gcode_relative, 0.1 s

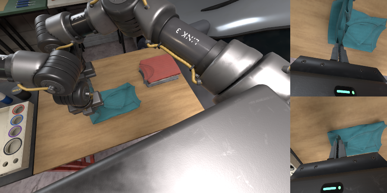R 553 64 122, 5 0 -100, -6 -100 -1, 4. L 421 72 121, 24 -1 -97, -6 -100 0, 4. Base. Head -25 60. Camera 111 -28 635, 45 -21 -87, -42 -91 0

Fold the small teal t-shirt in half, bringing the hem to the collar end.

T1 G91 G1 X0.3 Y0.6 Z-0.3 A0.0 B0.0 C0.0 S0.0
T2 G91 G1 X0.1 Y0.5 Z0.4 A0.0 B0.0 C0.0 S0.0
